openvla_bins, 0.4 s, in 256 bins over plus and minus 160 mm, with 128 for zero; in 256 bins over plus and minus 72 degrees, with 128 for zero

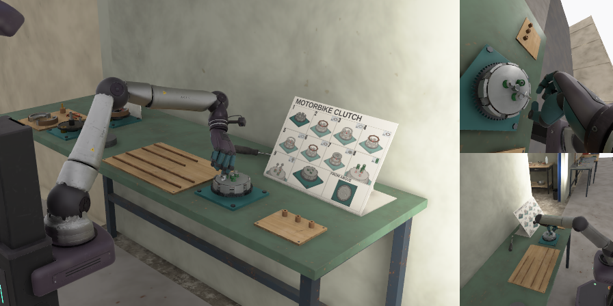R -35 65 1811, -31 94 15, 52 30 -80, 10, tips 17 29 106, 18 65 108, 6 44 74, -10 40 66, -22 39 59. Base. Camera 787, 0 -93 -36

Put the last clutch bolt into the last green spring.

129 133 130 128 129 129 25 128 128 128 128 128 128 128 128 128 128 128 128 128 128 128 128 128 128
